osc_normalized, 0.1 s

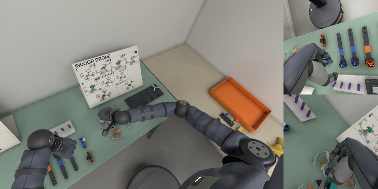R 612 90 42, 4 1 -100, 95 30 4, 0, tips 17 36 106, 19 53 108, 7 45 63, -10 43 56, -22 42 51. L 578 329 122, 56 12 -82, 72 42 55, 16, tips 15 -25 124, 15 -69 126, 7 -43 74, -10 -40 66, -21 -39 59. Base. Camera 303 214 845, 35 -44 -83, -61 -78 16

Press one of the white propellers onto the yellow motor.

[0.000, 0.001, -0.006, 0.000, 0.002, -0.026, 1.00, 0.000, 0.000, 0.000, 0.000, 0.000, 0.000, 0.000, 0.000, 0.000, 0.000, 0.000, 0.000, 0.000, 0.000, 0.000, 0.000, 0.000, 0.000, 0.000, 0.000, 0.000, 0.68, 0.000, 0.000, 0.000, 0.000, 0.000, 0.000, 0.000, 0.000, 0.000, 0.000, 0.000, 0.000, 0.000, 0.000, 0.000, 0.000, 0.000, 0.000]
